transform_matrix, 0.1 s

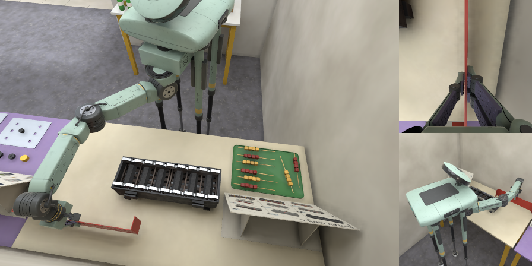R 901 -44 106, 0 0 -100, 96 27 0, 3. Base. Camera 864 457 985, -52 -21 -83, -40 92 2
matrix: -0.269 0.963 0.001 0.901 0.963 0.269 0.001 -0.044 0.001 0.002 -1.000 0.106; gripper: 0.003
base: 0.000 0.000 0.000

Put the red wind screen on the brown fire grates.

matrix: -0.270 0.963 0.002 0.889 0.963 0.270 0.000 -0.030 0.000 0.002 -1.000 0.156; gripper: 0.000
